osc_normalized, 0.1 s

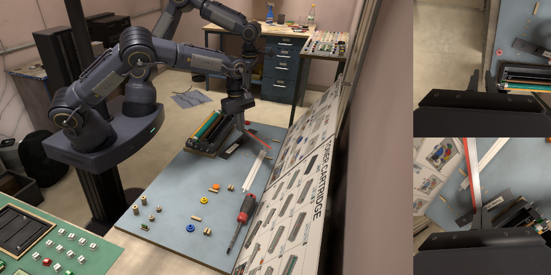R 561 87 112, 15 0 -99, -64 -76 -10, 1. L 502 345 167, 0 -1 -100, 1 -100 1, 14. Base. Camera 818 -738 636, -36 75 -55, 91 42 -2

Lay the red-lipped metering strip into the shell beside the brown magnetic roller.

[-0.062, -0.010, 0.027, -0.033, 0.029, 0.279, 1.00, 0.000, 0.000, 0.000, 0.000, 0.000, 0.000, 0.74, 0.000, 0.000, 0.000]
